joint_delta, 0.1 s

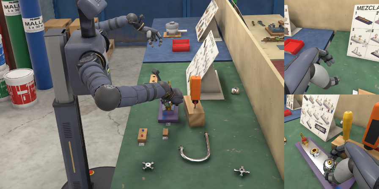R joints 102 76 -118 126 108 -26 23, 418 -161 83, -25 59 -77, 92 39 0, 39, tips 14 18 124, 24 70 125, 6 73 125, -10 43 55, -22 42 50. L joints 107 114 -93 123 87 -58 49, 403 458 173, 24 -44 -87, -88 -48 0, 38, tips 15 -21 124, 23 -74 125, 6 -73 126, -10 -41 66, -21 -39 60. Torso joints 653. Base. Camera 281 -1641 838, 1 90 -43, 100 -3 -6

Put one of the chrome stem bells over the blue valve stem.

R486496497495497513492485t501513498i499495499m501493498r500499500l500500500 L500499500499500500500500t501500500i500500500r500500499l501500499 B500500500
